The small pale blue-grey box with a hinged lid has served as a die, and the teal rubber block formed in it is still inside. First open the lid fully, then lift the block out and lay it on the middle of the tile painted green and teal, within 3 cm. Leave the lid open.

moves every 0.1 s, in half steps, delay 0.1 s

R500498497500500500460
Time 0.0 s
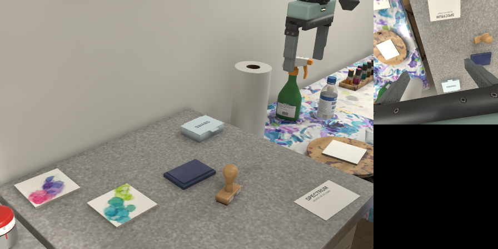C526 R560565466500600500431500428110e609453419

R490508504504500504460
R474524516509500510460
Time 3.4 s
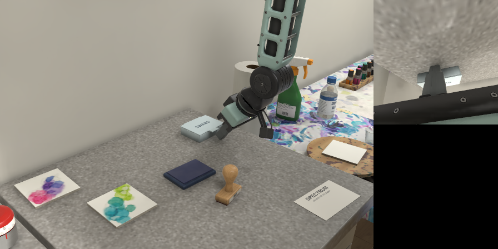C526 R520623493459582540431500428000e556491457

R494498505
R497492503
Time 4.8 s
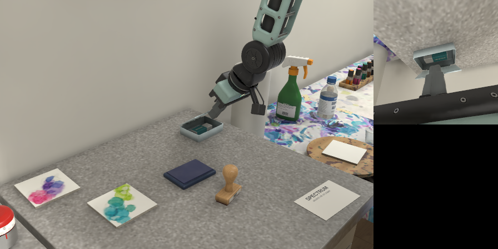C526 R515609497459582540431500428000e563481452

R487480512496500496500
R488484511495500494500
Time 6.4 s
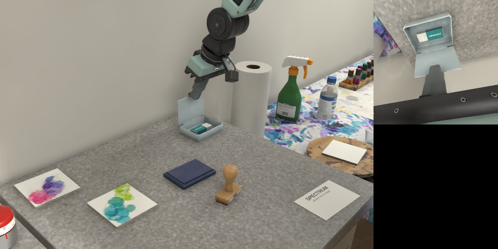C526 R504602509471592528430500428000e561484455

R484504512496500496500
R487504512495500494500
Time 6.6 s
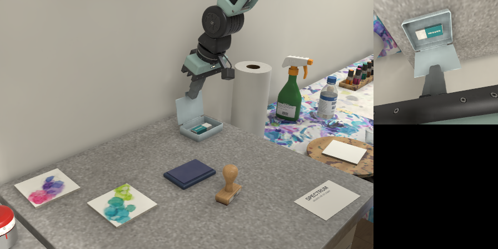C526 R502603510473593526431500428000e560486456

R487504512495500494500
R487506512495500494500
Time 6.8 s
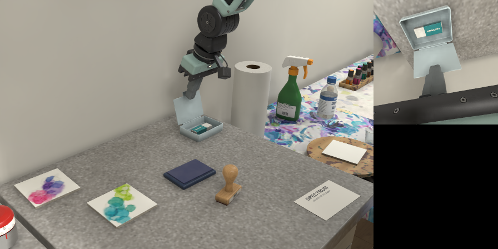C526 R501603512475594524430500428000e559488457

R490506509495500494500
R501502499491500490500
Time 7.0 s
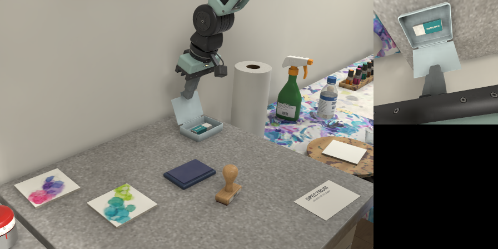C526 R499604513477595522431500428000e558490458

R515498484485500484500
R525498474478500479500
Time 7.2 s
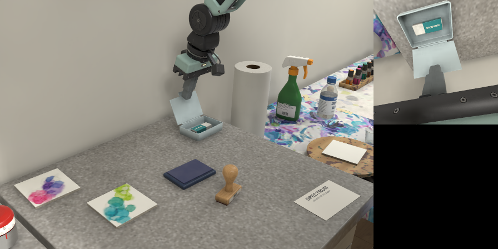C526 R499605513479596520431500428000e558490459

R531500469476500476500
R531502469477500475500
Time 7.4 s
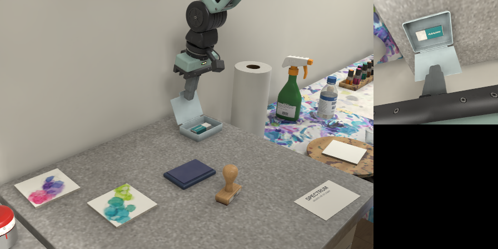C526 R502604510488599511430500428000e557492460

R527502470481500479500
R519502480489500488500
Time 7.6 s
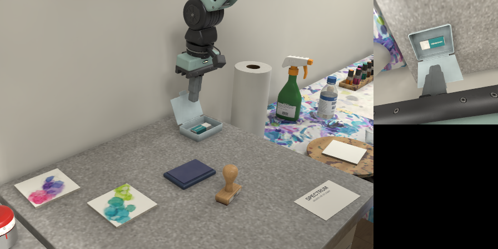C526 R505605507496600504431500428000e557493460

R512502489
R506500495499500499500
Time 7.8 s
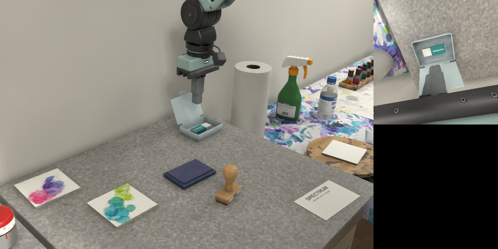C526 R507605506500600500430500428000e557493461

hold
hold
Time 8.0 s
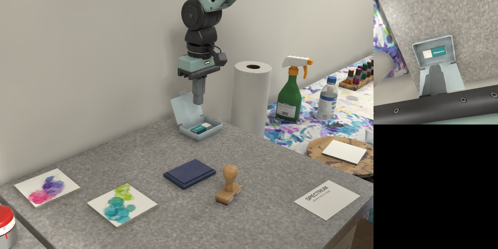C526 R507606506500600500430500428000e557493461

hold
R503500494500500500540
R508504490500500500540
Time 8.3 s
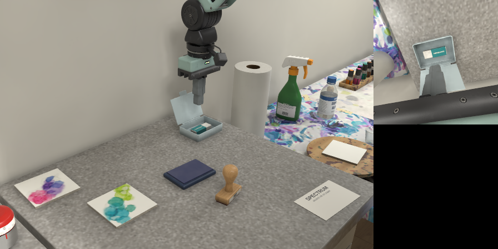C526 R507606506500600500430500428000e557493461

R510512488500500500540
R509520489501502501540
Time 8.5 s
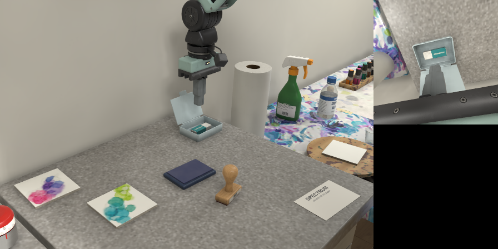C526 R508606505500600500430500428000e557493461

R506528492501502501540
R507532493500500500535
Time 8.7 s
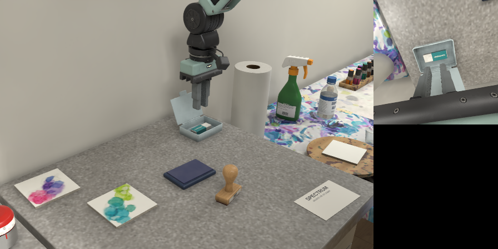C526 R509609504500600500430500429043e556494461

R506536495500500500500
R503536497
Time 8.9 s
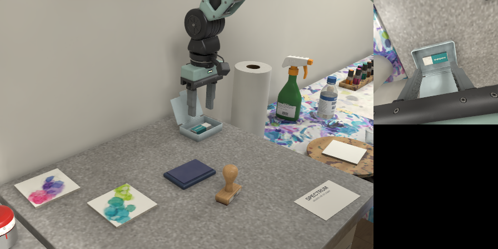C526 R509612503500600500430500429069e555496462

R500536497
R500536497
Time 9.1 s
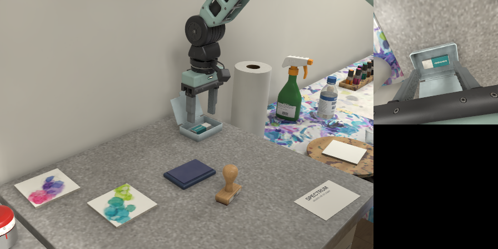C526 R509616503500600500430500429069e554498463

R500530497
R501524499
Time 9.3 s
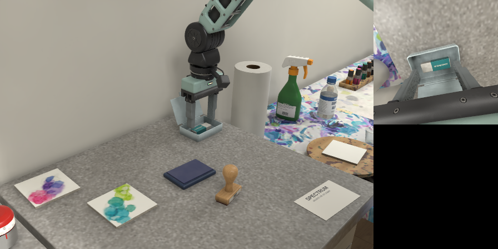C526 R509620503500600500430500429069e553500463

R501514499
R500508500
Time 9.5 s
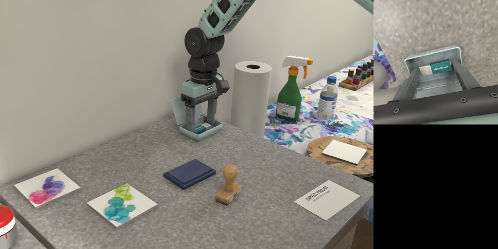C526 R509622503500600500430500429069e553501464

hold
hold
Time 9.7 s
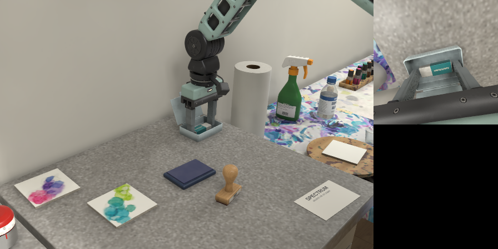C526 R509623503500600500430500429069e552502464

hold
R503498497500500500460
R503498497500500500460
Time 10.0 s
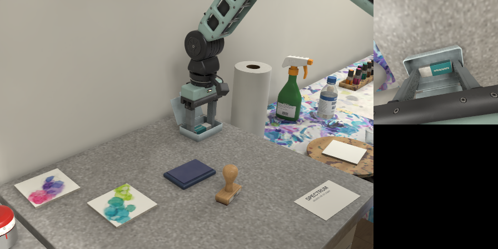C526 R509623503500600500430500429069e553502464

R500498497500500500460
hold
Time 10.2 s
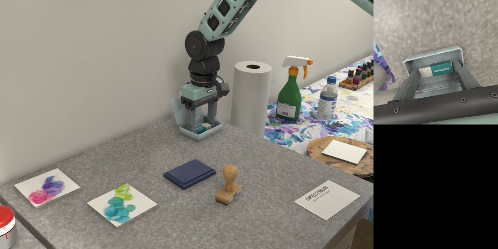C526 R509623503500600500430500429061e553502464

R500498497500500500490
R501498499500500500490
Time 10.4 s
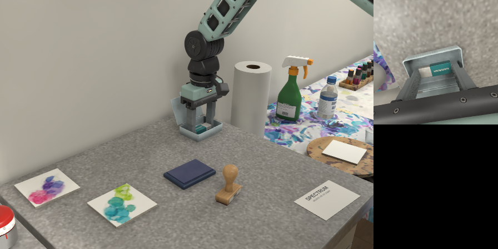C526 R509623503500600500430500429061e552502464

R501496499500500500490
R501486499
R501472499
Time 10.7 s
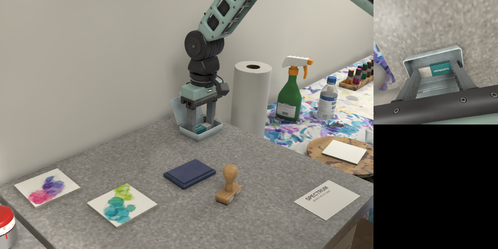C526 R509623503500600500430500429061e553501464

R501456499
R500446497
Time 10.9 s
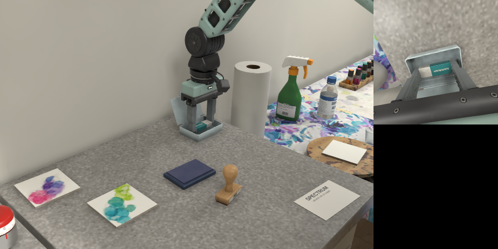C526 R509619503500600500430500429061e554499463

R496448493
R495456488
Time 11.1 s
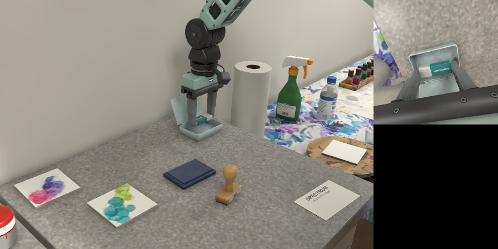C526 R509614503499600500430500429061e555496462

R496474490
hold
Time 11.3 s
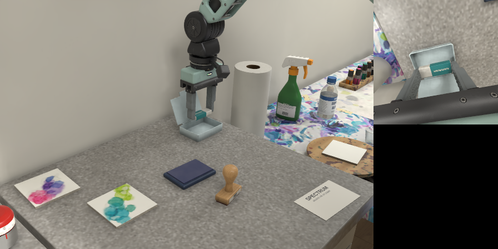C526 R509611502500600500430500429061e556494460

hold
hold
R491498476
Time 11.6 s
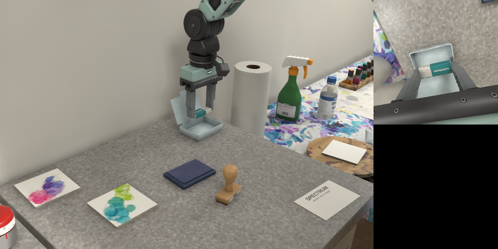C526 R509611502500600500430500429061e556494460

R477498448
R460496417
